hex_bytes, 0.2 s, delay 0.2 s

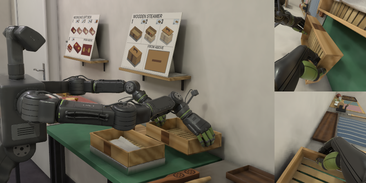R 302 493 1453, 42 87 27, 53 0 -85, 2, tips 15 44 123, 20 61 125, 4 61 124, -12 62 121, -28 61 109. L 103 494 1679, 43 87 25, -51 1 86, 2, tips 17 -36 124, 20 -53 125, 4 -53 125, -13 -53 123, -28 -51 110. Base. Camera 597, 0 19 98, 100 0 0

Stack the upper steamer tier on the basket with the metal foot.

7CA7B36B1800800800FF48008008008008008008008008008008008008017ED7FA8418486B27F28007FBFFF80080080080080080080080080080180D7F1800800800800800800
